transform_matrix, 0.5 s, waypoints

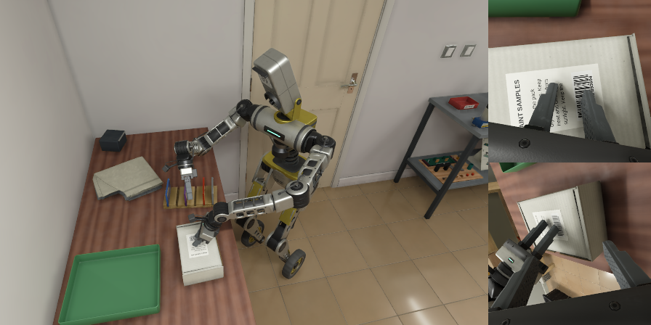R 539 -100 188, 37 56 -74, -41 -62 -67, 80. L 624 33 95, 31 -39 -87, -79 -61 -1, 30. Base. Camera 1091 673 1159, -58 -50 -64, -67 74 3
right matrix: 0.838 -0.405 0.366 0.539 -0.546 -0.622 0.562 -0.100 0.000 -0.670 -0.742 0.188; gripper: 0.080
left matrix: 0.527 -0.791 0.311 0.624 -0.688 -0.612 -0.391 0.033 0.499 -0.008 -0.866 0.095; gripper: 0.030
base: 0.000 0.000 0.000

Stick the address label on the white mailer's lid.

right matrix: 0.838 -0.406 0.365 0.541 -0.546 -0.622 0.562 -0.100 -0.001 -0.670 -0.742 0.187
left matrix: 0.525 -0.796 0.300 0.624 -0.691 -0.605 -0.395 0.037 0.496 0.000 -0.868 0.116; gripper: 0.040
